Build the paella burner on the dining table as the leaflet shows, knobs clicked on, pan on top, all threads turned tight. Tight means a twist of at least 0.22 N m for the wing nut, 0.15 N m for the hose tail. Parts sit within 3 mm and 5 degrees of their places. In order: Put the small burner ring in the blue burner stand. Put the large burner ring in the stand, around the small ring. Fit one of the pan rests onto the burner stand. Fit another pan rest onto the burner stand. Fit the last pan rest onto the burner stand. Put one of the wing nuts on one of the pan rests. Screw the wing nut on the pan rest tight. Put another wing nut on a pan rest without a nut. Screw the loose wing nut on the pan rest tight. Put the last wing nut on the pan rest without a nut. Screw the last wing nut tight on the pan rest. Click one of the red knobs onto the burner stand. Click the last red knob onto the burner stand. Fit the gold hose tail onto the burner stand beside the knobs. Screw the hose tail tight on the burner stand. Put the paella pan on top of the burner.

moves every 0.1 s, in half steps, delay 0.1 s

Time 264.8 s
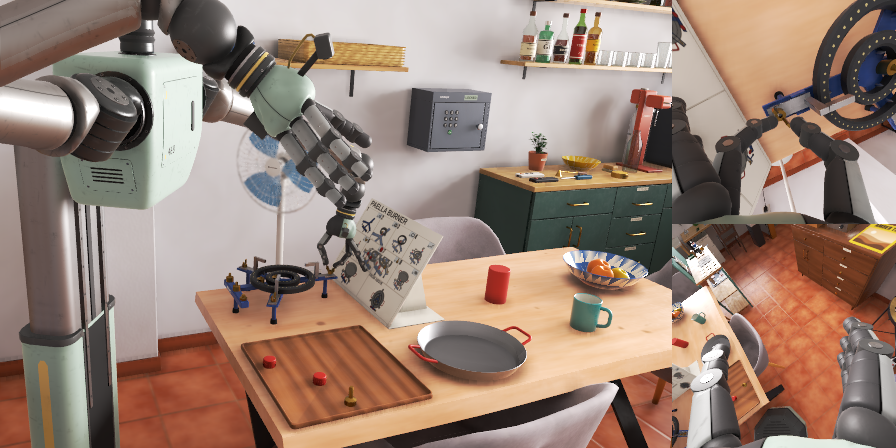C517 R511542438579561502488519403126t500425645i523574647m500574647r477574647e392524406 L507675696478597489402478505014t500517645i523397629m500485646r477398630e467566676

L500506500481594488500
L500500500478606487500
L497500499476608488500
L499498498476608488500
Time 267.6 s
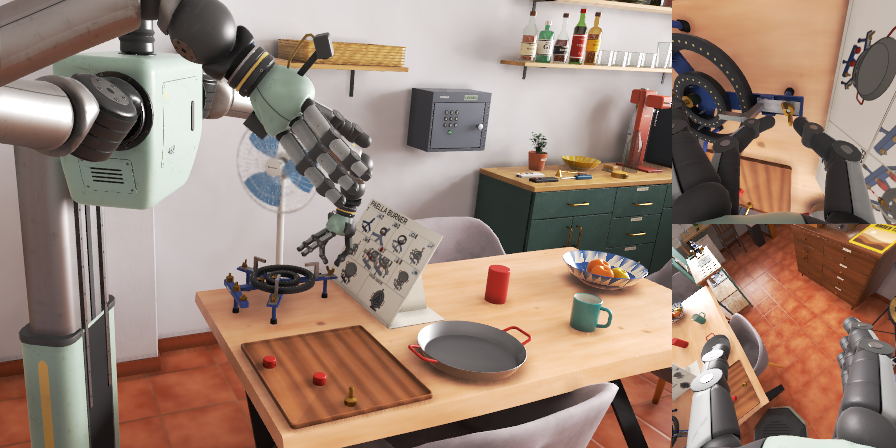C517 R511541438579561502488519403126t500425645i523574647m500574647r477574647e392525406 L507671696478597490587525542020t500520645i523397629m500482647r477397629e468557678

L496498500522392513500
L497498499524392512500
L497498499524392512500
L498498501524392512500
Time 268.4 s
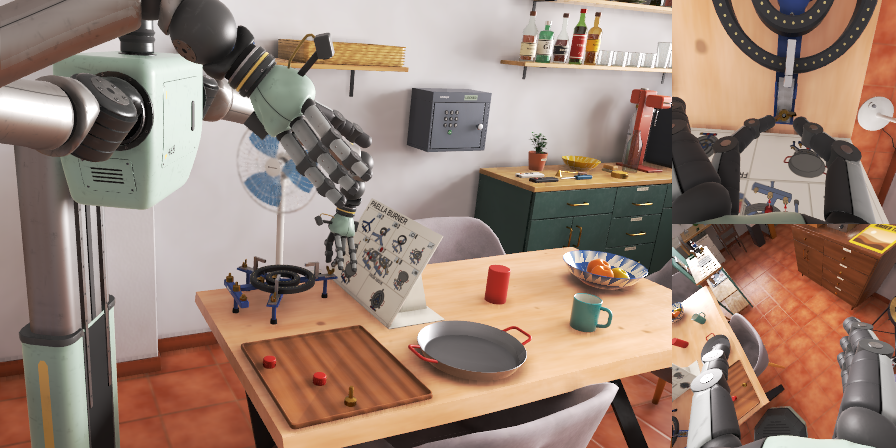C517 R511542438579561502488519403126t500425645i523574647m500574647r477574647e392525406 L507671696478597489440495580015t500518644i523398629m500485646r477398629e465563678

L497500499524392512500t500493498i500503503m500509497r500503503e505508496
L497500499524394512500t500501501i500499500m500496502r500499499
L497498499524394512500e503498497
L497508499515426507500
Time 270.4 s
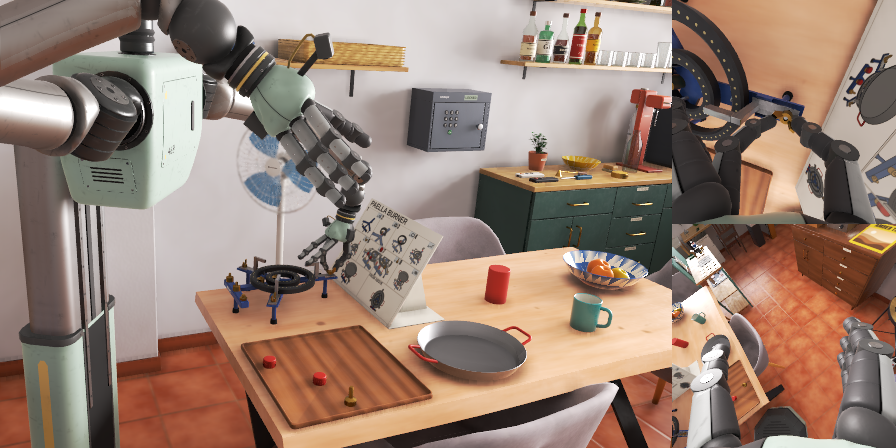C517 R511542438579561502488519403126t500425645i523574647m500574647r477574647e392524406 L507676696478597489587525543016t500518645i523397629m500484647r477399631e470559676

L497498499476606488500
L497488499484574491500t500502499m500498499e496490501
L497470499497516497500e485488512
L496468501510460505500t500502499m500498499
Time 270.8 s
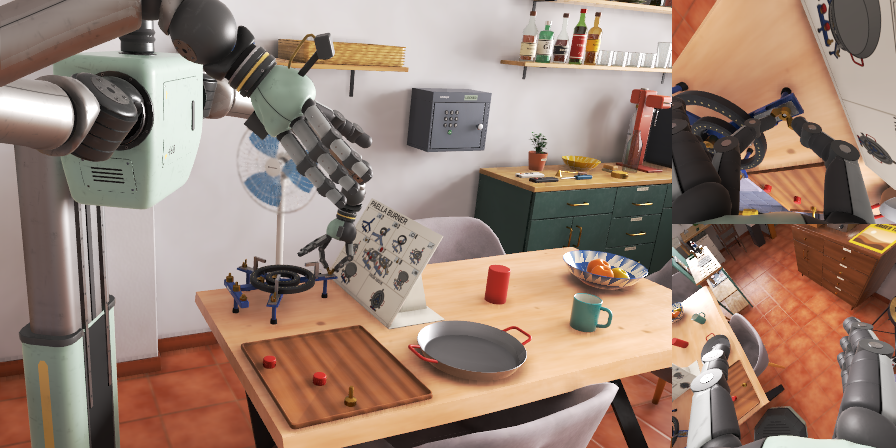C517 R511542438579561502488519403126t500425645i523574647m500574647r477574647e392524407 L507673696478597489596520483018t500519645i523397629m500483646r477399631e470556677

L496484500519420510500t500501500m500499500
L496496500521398511500
L498500501523394510500m500500501
L498498501524394512500
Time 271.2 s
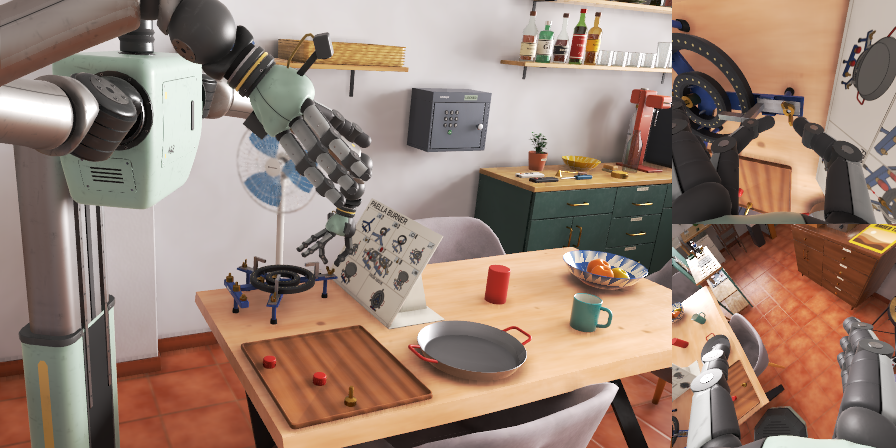C517 R511542438579561502488519403126t500425645i523574647m500574647r477574647e392524407 L507671696478597489588524542021t500520645i523397629m500481646r477399631e468557678

L497498499522392513500
L497498499522392513500
L497498499524392512500
L497498499524394512500
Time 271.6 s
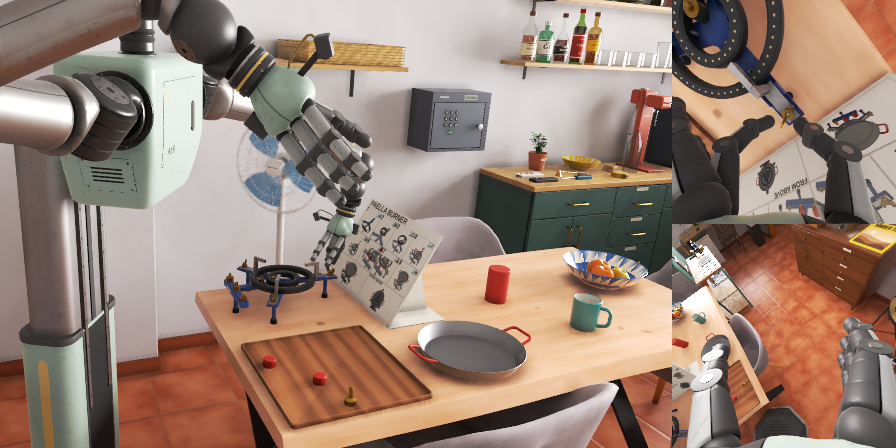C517 R511542438579561502488519403126t500425645i523574647m500574647r477574647e392524406 L507671696478597489527517595021t500520645i523397629m500481647r477399631e467560678

L497498499524392512500
L497498499524392512500t500498500m500503500r500498498
L497498499523394510500t500494498i500502502m500510496r500499499e500504500
L497498499523394510500t500499500i500500501m500502500r500498498
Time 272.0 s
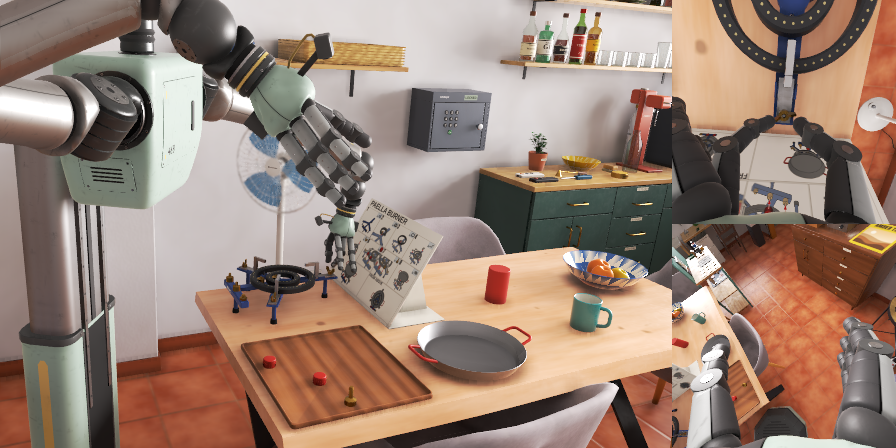C517 R511542438579561502488519403126t500425645i523574647m500574647r477574647e392524407 L507671696478597490448497586018t500519645i523397629m500483647r477400631e466563678

L497498499524392512500t500497499m500505498r500498498
L497500499522392513500t500491497i500504503m500514495r500501500
L500498500523392510500t500500501i500500499m500497501r500496496e504506500
L497508499516426509500i500497497r500496496
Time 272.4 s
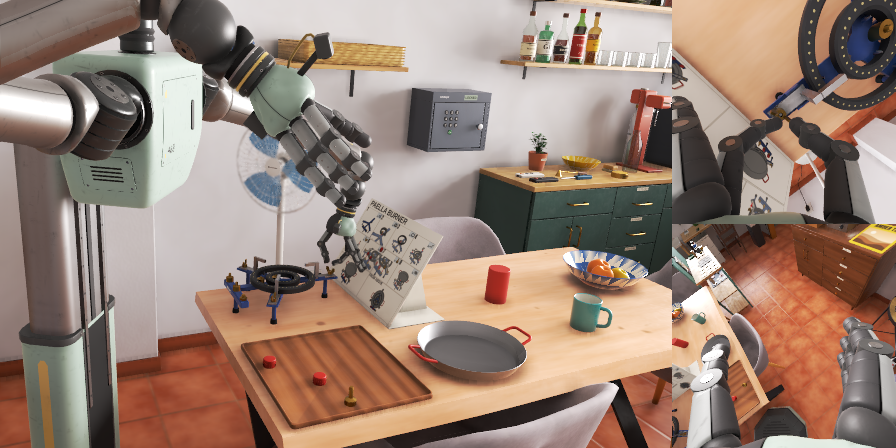C517 R511542438579561502488519403126t500425645i523574647m500574647r477574647e391524407 L507671696478597489403479510002t500513643i523402634m500494643r477403634e466564678

L497524499503484501500i500495496r500496496
L497528497492540495500t500503501i500498498r500496496
L498514501483580489500i500496496
L498502501479600489500i500498498r500496496
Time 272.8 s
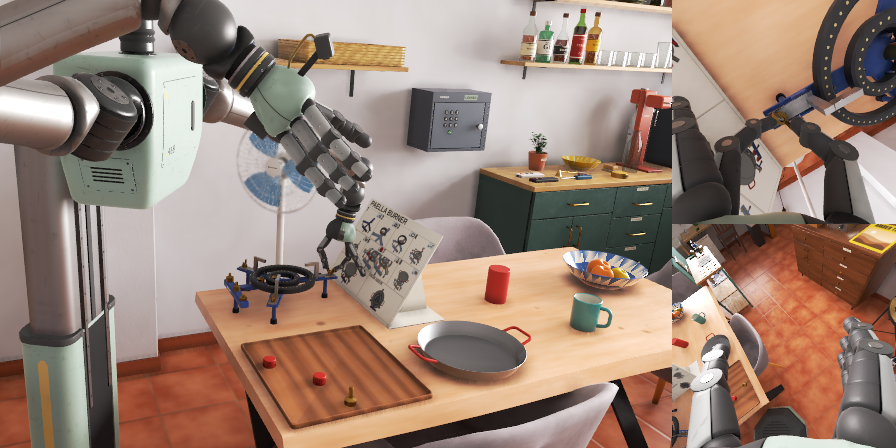C517 R511542438579561502488519403126t500425645i523574647m500574647r477574647e392524406 L507676696478597489404480520015t500517645i523400631m500484646r477402633e467566676

L498500501478608487500
L497498499476606488500e506484500
L500498500476608488500
L500498500481584490500
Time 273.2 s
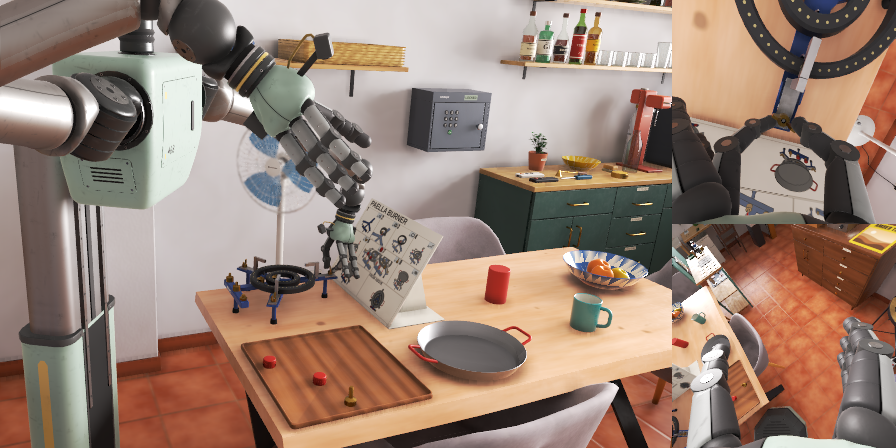C517 R511542438579561502488519403126t500425645i523574647m500574647r477574647e392524406 L507676696478597489448498585017t500518645i523397629m500483647r477403634e468564676

L499498498492540495500m500501500r500496496
Lt500499500
hold
hold
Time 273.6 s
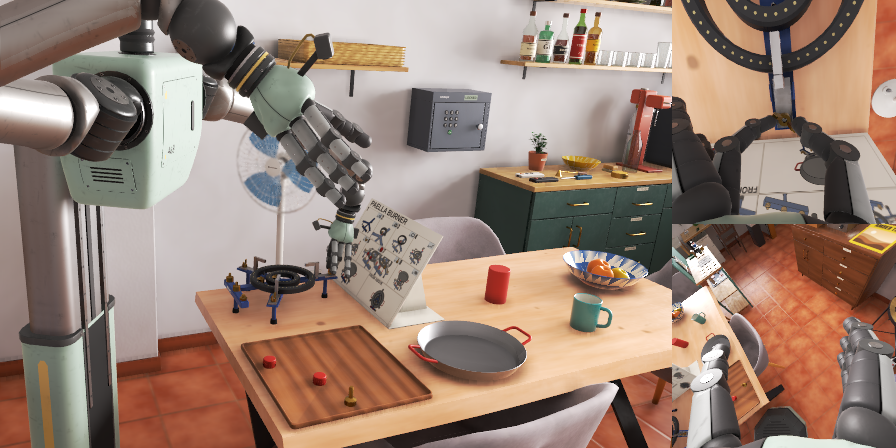C517 R511542438579561502488519403126t500425645i523574647m500574647r477574647e392524406 L507676696478597489473504596017t500518645i523397629m500484647r477403634e469563676

L499500498490544495500r500496497
L499500498481590490500
L500498500478606487500
L498498501476606488500t500498500r500496496
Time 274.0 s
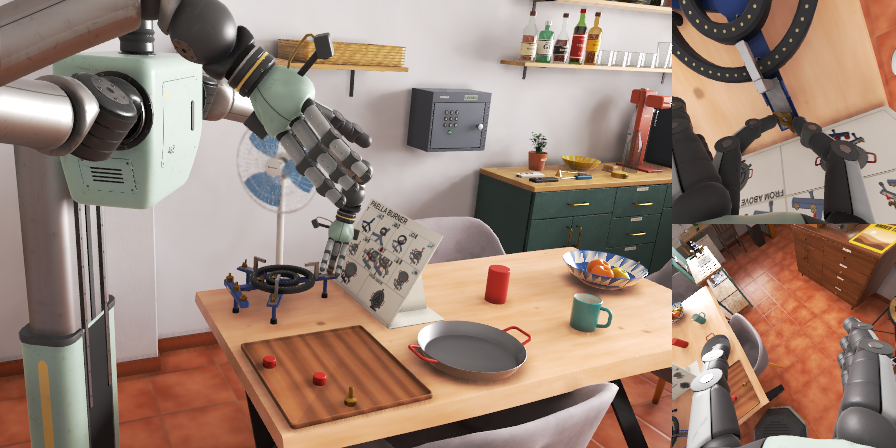C517 R511542438579561502488519403126t500425645i523574647m500574647r477574647e392524406 L507676696478597490516514598016t500518645i523397629m500484647r477401632e469562676

L499498498476608488500
L499498498476608488500r500496497
L497498499476606488500r500497498
L497498499478606487500t500499499r500497497
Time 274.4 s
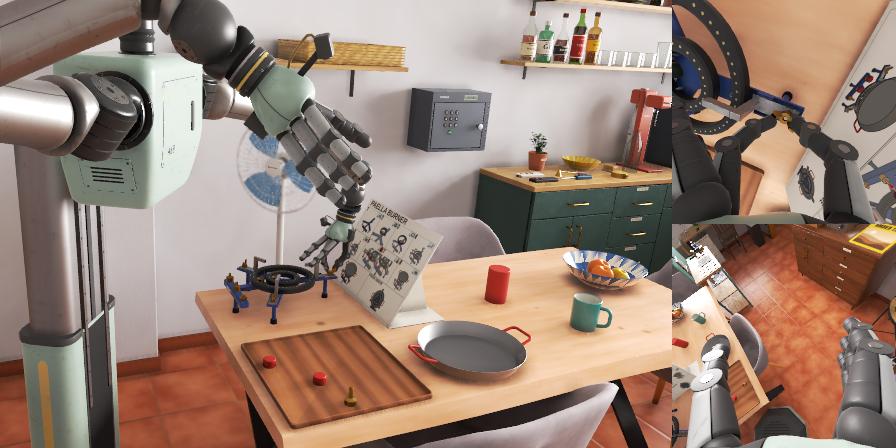C517 R511542438579561502488519403126t500425645i523574647m500574647r477574647e392524406 L507676696478597489582525552016t500517645i523397629m500484647r477399631e470559676

L497498499478608487500e504496500
L497496499479598489500t500500499m500499500r500498498
L497480499490546495500t500502500m500498500e495494504
L497466499503486501500t500503500m500498500
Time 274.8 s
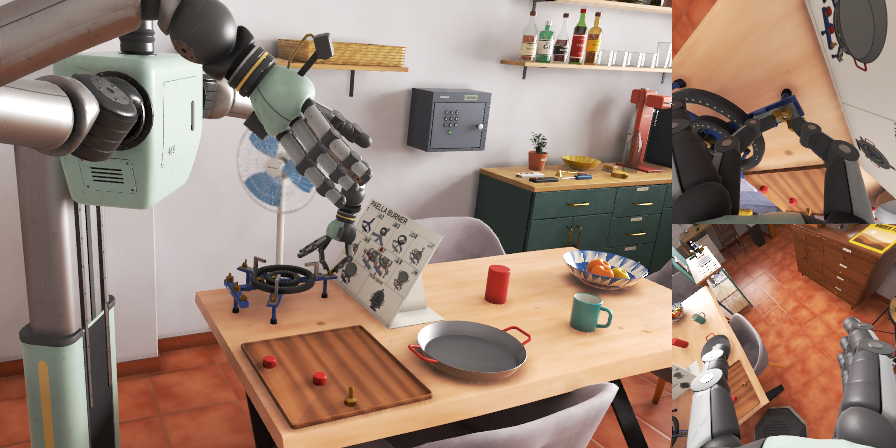C517 R511542438579561502488519403126t500425645i523574647m500574647r477574647e392524406 L507675696478597489596520481017t500518645i523397629m500483647r477400631e471557676

L496476501514438508500
L496490501521406509500
L497498499523396510500
L497498499522394513500
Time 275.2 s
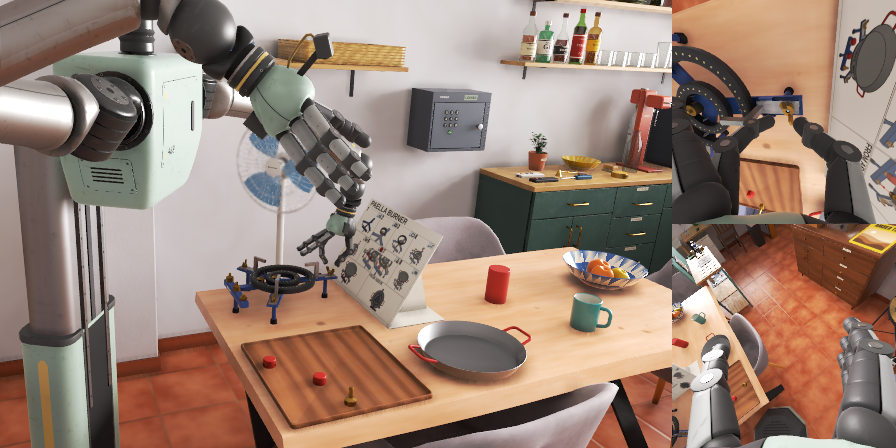C517 R511541438579561502488519403126t500425645i523574647m500574647r477574647e392525406 L507671696479597490591524533021t500520645i523397629m500482647r477399631e468557678

L497498499522392513500
L497498499524394512500
L497498499524392512500
L498498501524394512500
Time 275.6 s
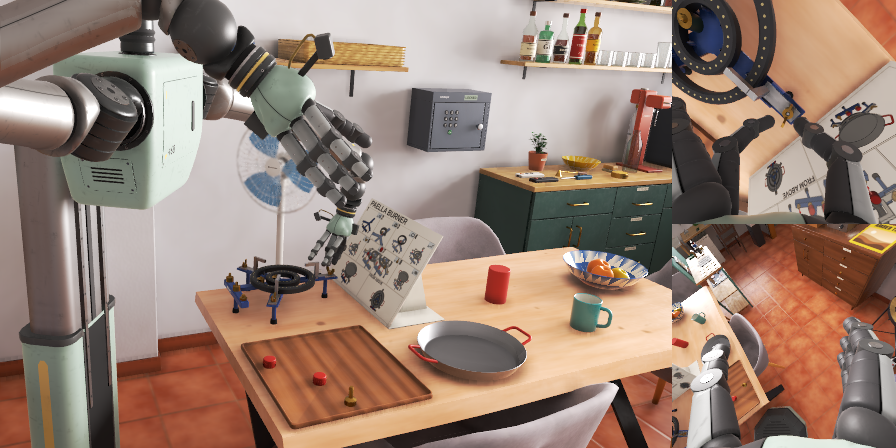C517 R511542438579561502488519403126t500425645i523574647m500574647r477574647e392525406 L507671696478597490536518592021t500520645i523397629m500481647r477399631e467560678

L496498501522394513500
L497500499523394510500t500498500m500502500r500498498
L497500499523396510500t500497499m500505498r500499499
L497498499522394513500t500490497i500504503m500516494r500501501
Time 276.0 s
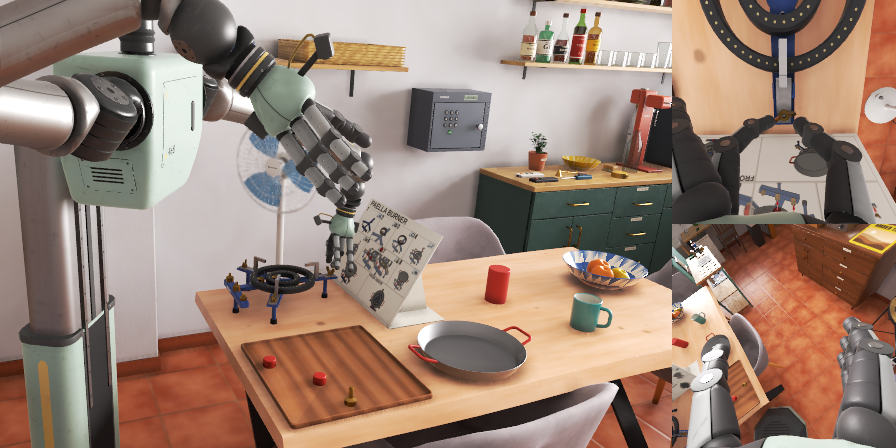C517 R511542438579561502488519403126t500425645i523574647m500574647r477574647e392525406 L507671696478597490457500590019t500520645i523397629m500482647r477399631e466562678

L497498499522392513500t500499500i500499500m500501500r500498498
L499498498524394512500t500494498i500502502m500508497r500499499e503498497
L497498499524394512500t500503502i500498498m500493503r500497497
L497500499521406509500i500499499e502500499
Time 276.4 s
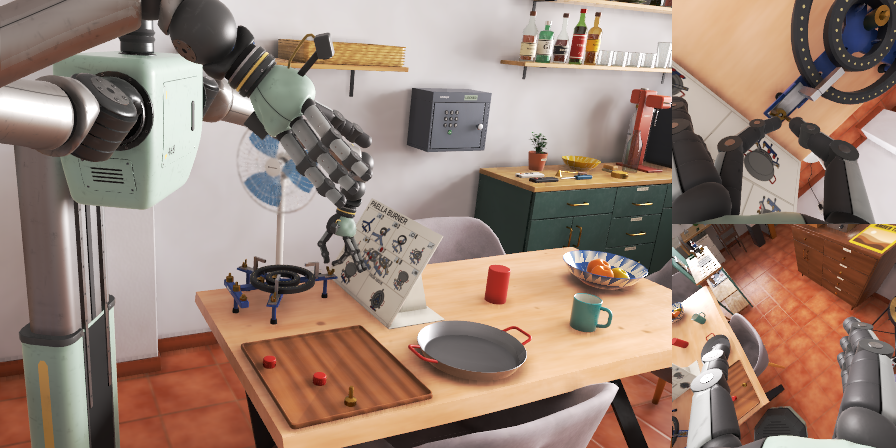C517 R511542438579561502488519403126t500425645i523574647m500574647r477574647e392525406 L507671696478597490406482530006t500515643i523399630m500491644r477400632e466564677

L497516499510454505500t500503501
L497530499497512499500r500496496
L499524498486562492500t500501500
L499506498481592488500
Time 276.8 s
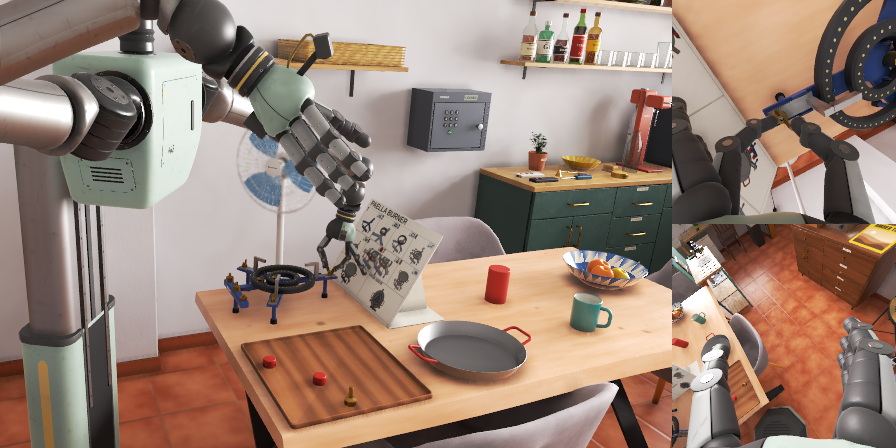C517 R511541438579561502488519403126t500425645i523574647m500574647r477574647e392524407 L507676696477597489403479512015t500517645i523398629m500484647r477400631e468566675

L497498499478606487500e504482505
L496498501476606488500
L498498501476608488500t500499500
L500500500476608488500
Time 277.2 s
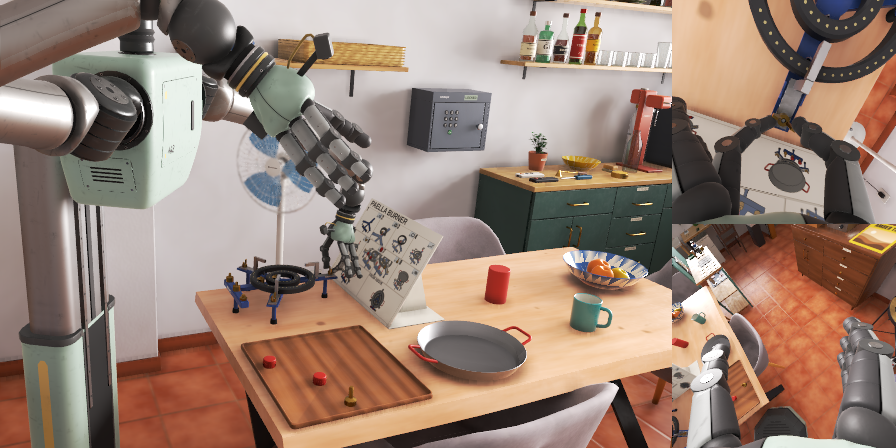C517 R511542438579561502488519403126t500425645i523574647m500574647r477574647e392524406 L507676696478597489439495579017t500518645i523398629m500483647r477400631e469563676

L500500500476606488500
L499498498476608488500
L499498498478606487500t500498500
L499498498478606487500
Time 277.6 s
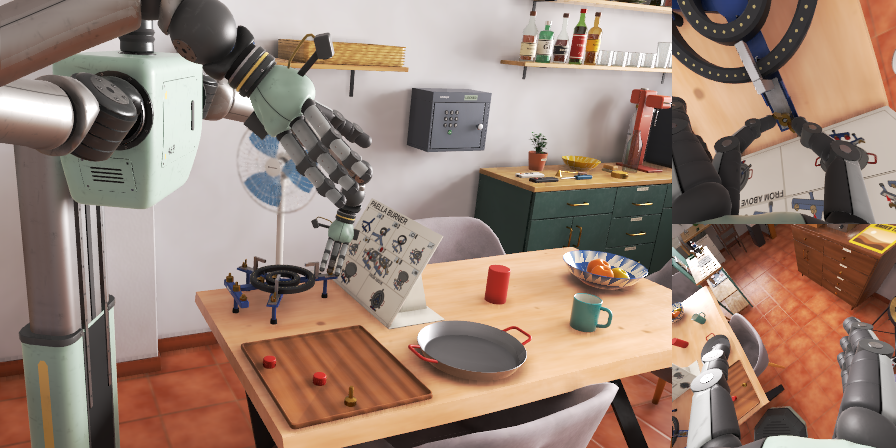C517 R511542438579561502488519403126t500425645i523574647m500574647r477574647e392524406 L507676696478597489516514598017t500518645i523398629m500483647r477400631e470561676

L499498498476606488500
L499498498476608488500
L499498498476608488500
L497498499478604487500e503496501
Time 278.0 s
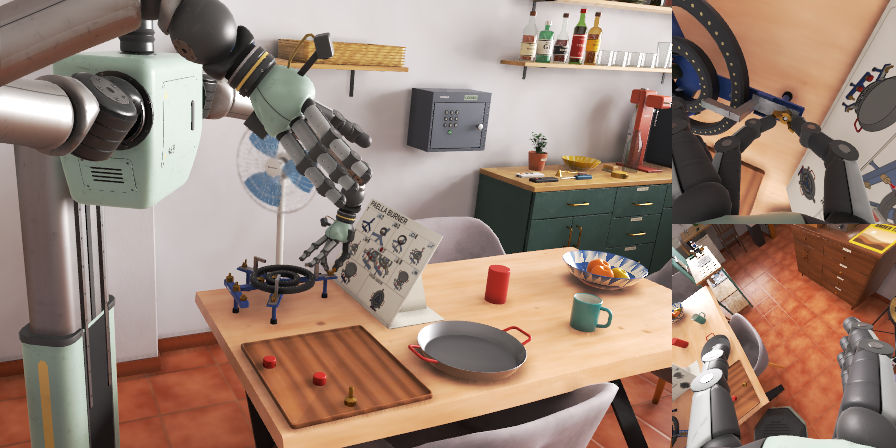C517 R511542438579561502488519403126t500425645i523574647m500574647r477574647e392524406 L507676696478597489582524552016t500518645i523398629m500483647r477400631e471558676

L497498499476608488500
L497496499479596489500t500500499m500500499e499502498
L497480499491546493500t500502499m500498499
L496466500503486501500t500503499
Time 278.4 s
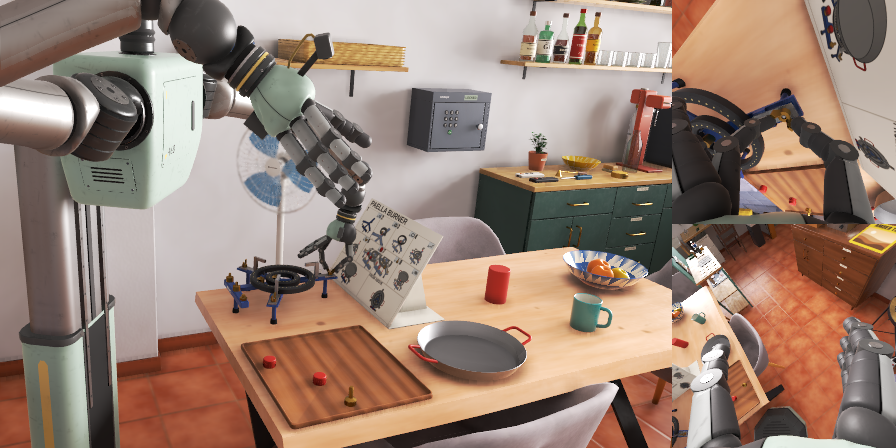C517 R511542438579561502488519403126t500425645i523574647m500574647r477574647e392524406 L507676696478597489596520481017t500518645i523398629m500482647r477400631e471558676

L497472499514438508500m500499500
L498490501521408511500
L498498501524396512500t500501501
L497500499522394513500
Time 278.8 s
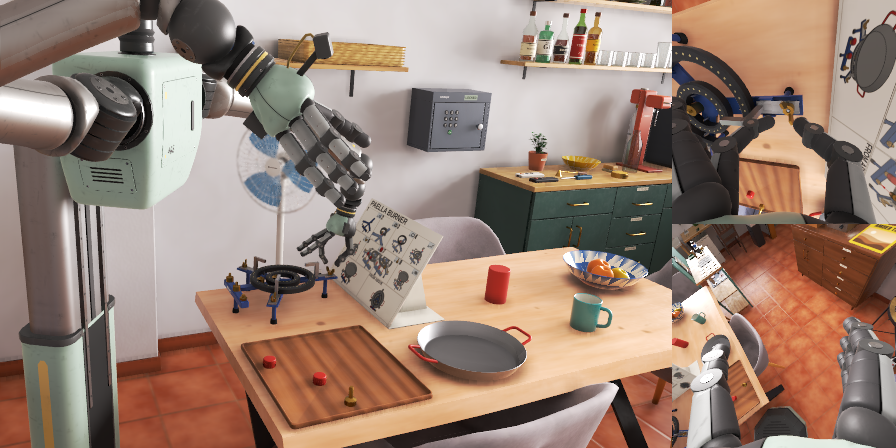C517 R511541438579561502488519403126t500425645i523574647m500574647r477574647e392524406 L507671696478597490592524532021t500520644i523398629m500482646r477400631e468556678

L497500499524390512500
L497498499524392512500
L496498500524392512500
L496498500523394510500
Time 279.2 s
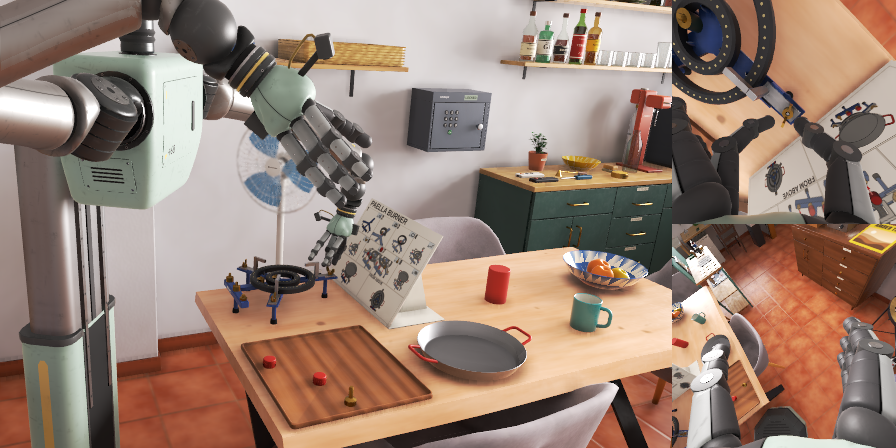C517 R511542438579561502488519403126t500425645i523574647m500574647r477574647e392525406 L507671696478597490536518591021t500521645i523398629m500481646r477400631e467559678

L498498501523392510500
L498498501521400511500
L497498499514438508500
L497498499505478502500
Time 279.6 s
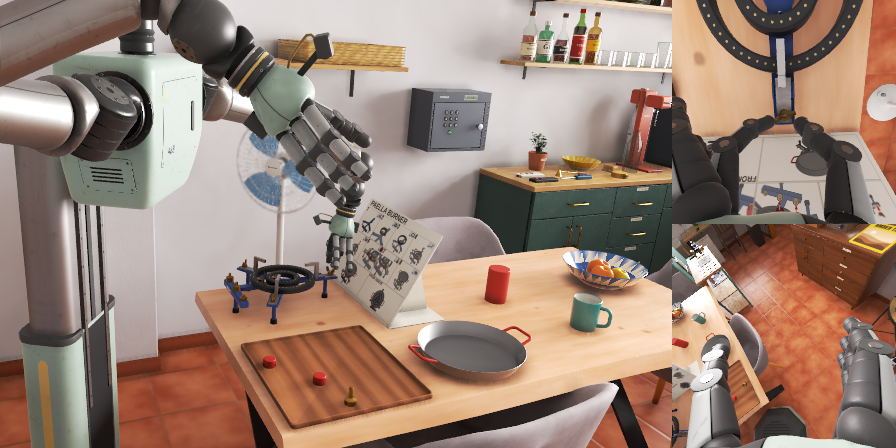C517 R511541438579561502488519403126t500425645i523574647m500574647r477574647e392525406 L507671696478597490463502593021t500521645i523398629m500482646r477400631e466562678

L499498498
hold
L497498499501494502500t500497499m500501500r500497498
L497498499508456505500t500496499m500503499
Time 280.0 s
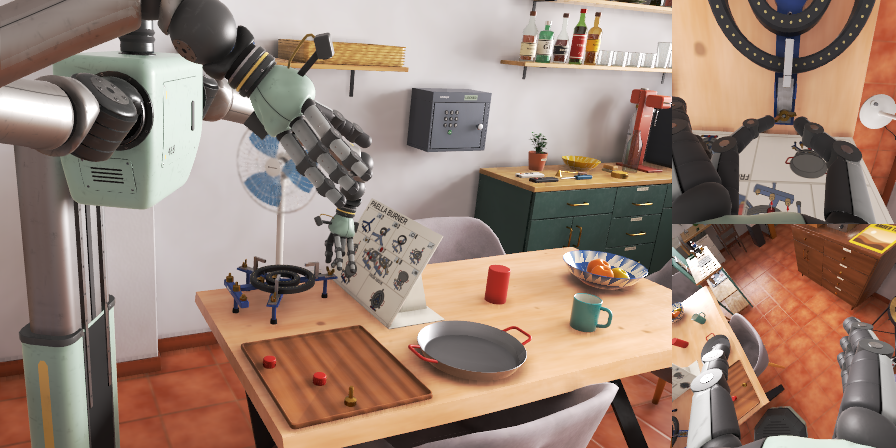C517 R511542438579561502488519403126t500425645i523574647m500574647r477574647e392525406 L507671696478597490459500591021t500521645i523398629m500482646r477400631e466562678

L499498498518414508500t500489496i500503503m500515494r500501500
L498498501523396510500t500499500i500499500m500502500r500499499e500504500
L496498501524394512500t500494498i500502501m500508498r500501501
L497498499522394513500t500503501i500499499m500494503r500498499e506504493
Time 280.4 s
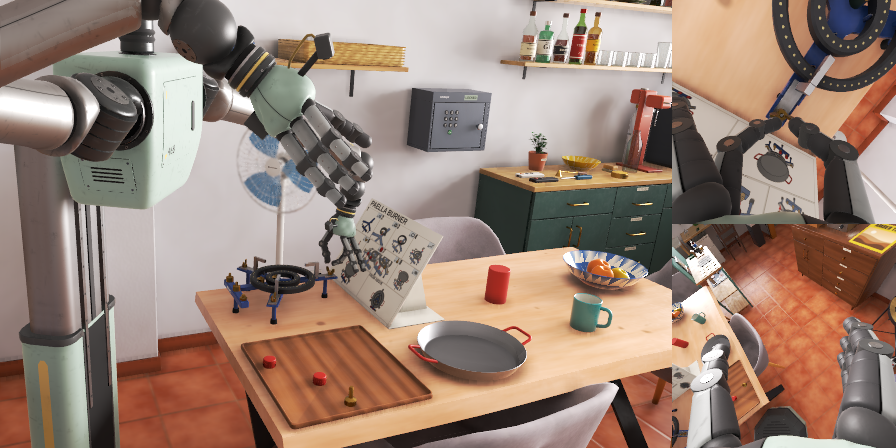C517 R511542438579561502488519403126t500425645i523574647m500574647r477574647e392524406 L507671696478597490414486549008t500515644i523398629m500489644r477399630e466563678

L497502499521404511500t500503501i500498498
L499516498510454505500i500497498
L497530499497512497500i500496496
L497522499486562492500i500498498r500499499
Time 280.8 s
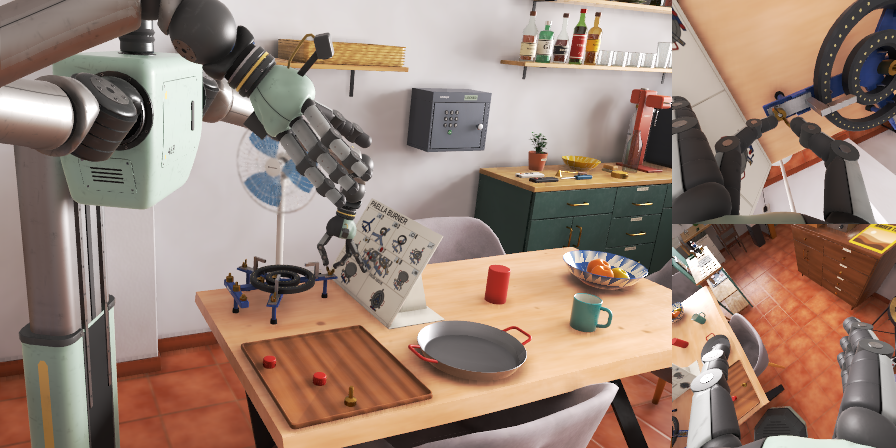C517 R511542438579561502488519403126t500425645i523574647m500574647r477574647e392525406 L507675696478597489402479505014t500517644i523399630m500485646r477399630e467566676

L497508499481594488500
L499500498478606487500
L498498501476606488500
L500498500476608488500e512484498
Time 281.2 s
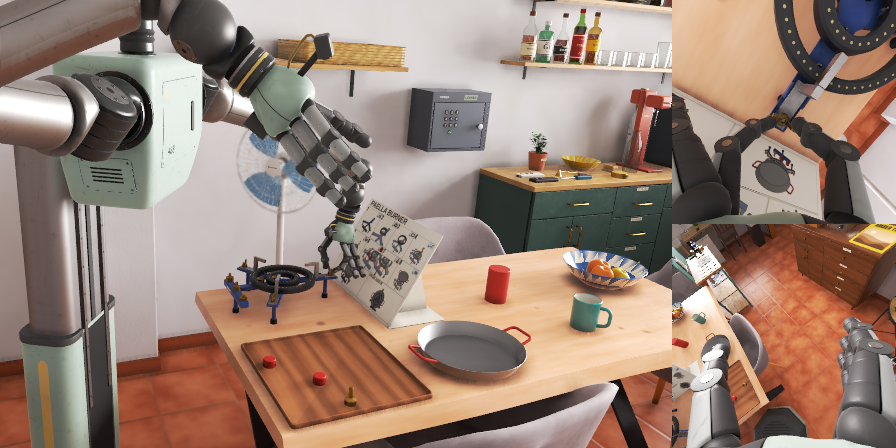C517 R511542438579561502488519403126t500425645i523574647m500574647r477574647e392524406 L507676696478597490425490566016t500518645i523397629m500484646r477399630e468565676

L500500500478606487500
L500498500478606487500t500499501
L497498499476606488500
L499498498476606488500
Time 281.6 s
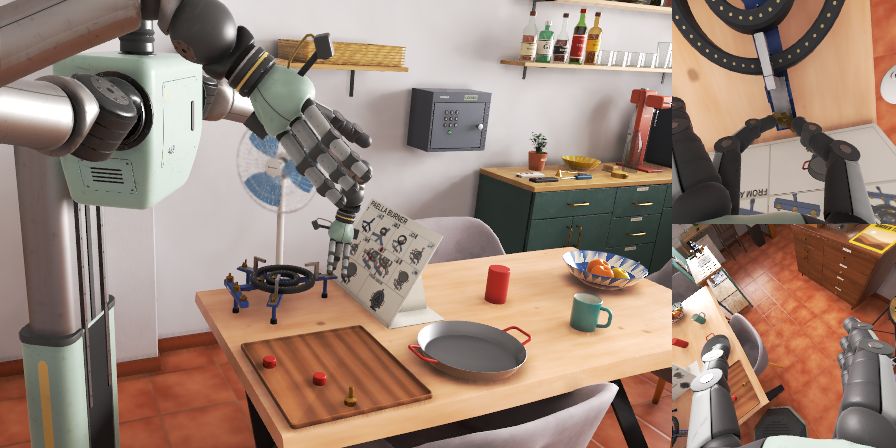C517 R511542438579561502488519403126t500425645i523574647m500574647r477574647e392525406 L507676696478597489496510599016t500518645i523397629m500484646r477399630e469562676

L499500498478608487500
L499500498478606487500
L499498498476606488500
L497498499477608490500t500499499
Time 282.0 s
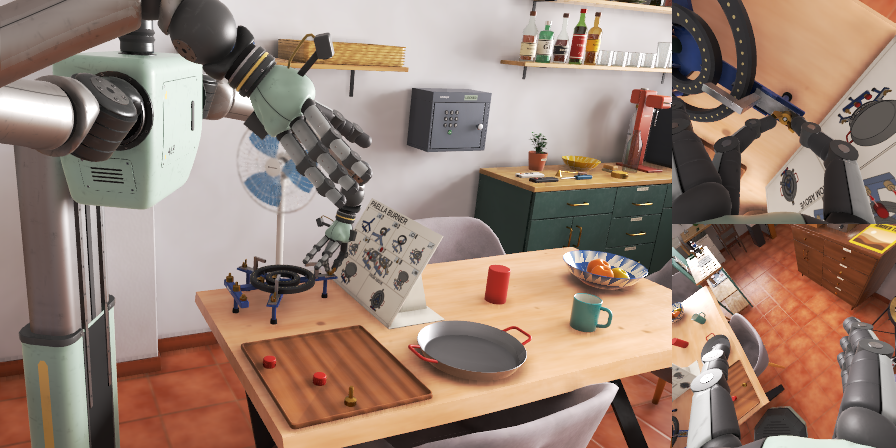C517 R511542438579561502488519403126t500425645i523574647m500574647r477574647e392525406 L507676696478597489576524560016t500518646i523397629m500484647r477399630e470559676

L497498499478606487500
L497498499478608487500e503498501
L497496499479596489500t500501499m500499500
L497480499490546495500t500502499m500498500
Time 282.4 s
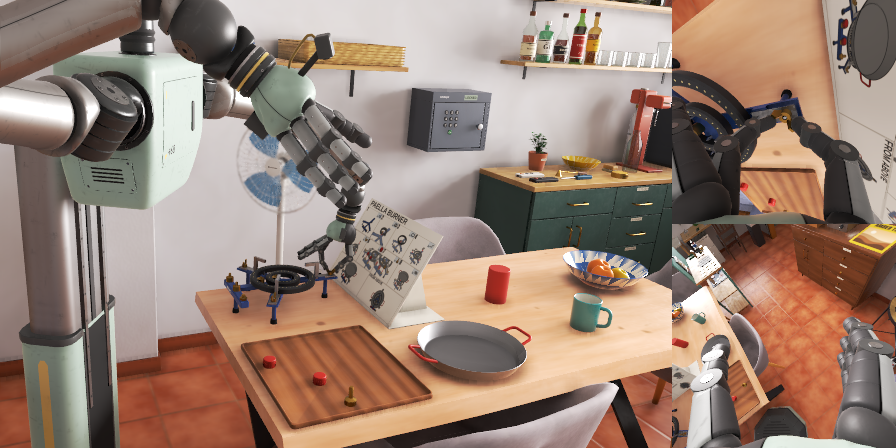C517 R511542438579561502488519403126t500425645i523574647m500574647r477574647e392525406 L507676696478597489597521486017t500518645i523397629m500483647r477399630e471558676

L497466499503488501500
L496474500513438506500t500502500
L498490501521408509500
L496498501524396512500
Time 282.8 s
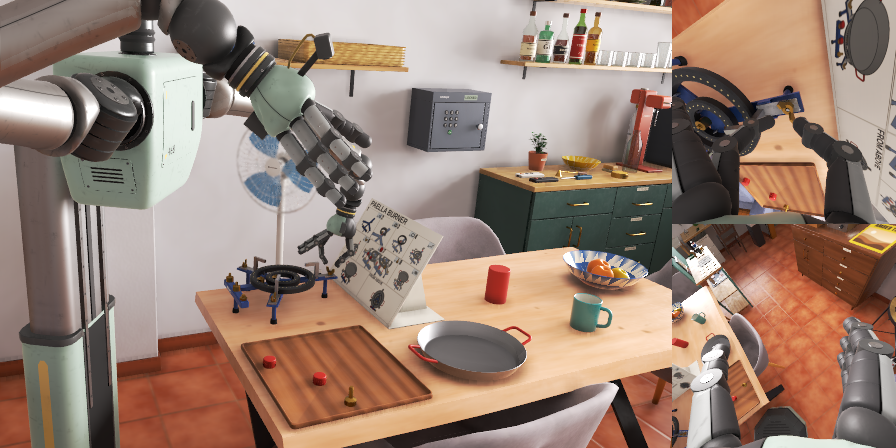C517 R511542438579561502488519403126t500425645i523574647m500574647r477574647e392525406 L507671696478597489597523512020t500520644i523397629m500482647r477399630e469555678

L497498499524392512500
L497498499522392513500
L497498499522394513500
L497498499524392512500
